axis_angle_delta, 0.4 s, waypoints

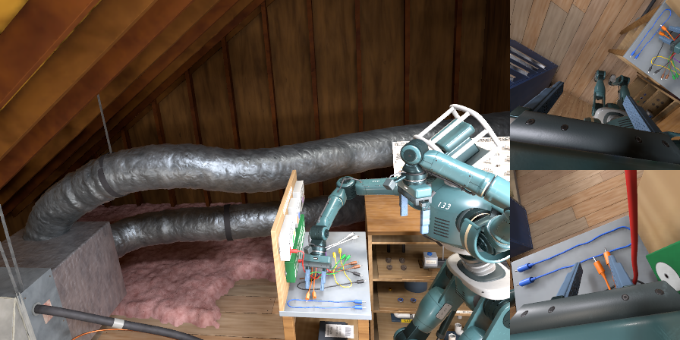R 561 -84 48, 29 51 -81, 87 -49 0, 48. L 331 250 448, 0 0 -100, 0 -100 0, 110. Base. Camera 886 1316 1038, -10 -94 -32, -98 14 -11

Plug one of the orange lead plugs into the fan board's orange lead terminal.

right position: 0.0 0.0 0.0; gripper: 2.6
base: 0.0 0.0 0.0
